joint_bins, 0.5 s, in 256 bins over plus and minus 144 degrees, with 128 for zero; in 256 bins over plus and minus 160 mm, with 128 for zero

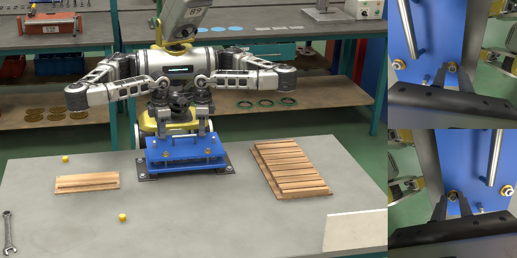R joints 88 32 -85 138 92 -94 7, 254 -82 112, 0 0 -100, 99 14 0, 26. L joints 95 29 -91 136 94 -88 7, 254 68 111, 0 0 -100, -98 17 0, 26. Torso joints 402. Base. Camera 1961 -243 1002, -88 14 -45, 16 99 1

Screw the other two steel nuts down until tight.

128 128 128 128 128 128 74 60 129 128 127 128 128 129 181 60 128 128 128 128
